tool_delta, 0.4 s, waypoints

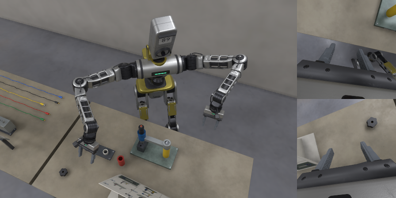R -377 1208 519, -25 86 -44, -87 0 49, 76. L 349 1195 715, -13 94 -32, -92 0 39, 62. Base. Camera 1367, -2 79 61, 100 2 0

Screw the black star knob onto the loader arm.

R531594605500508501500 L500500500 B500500500
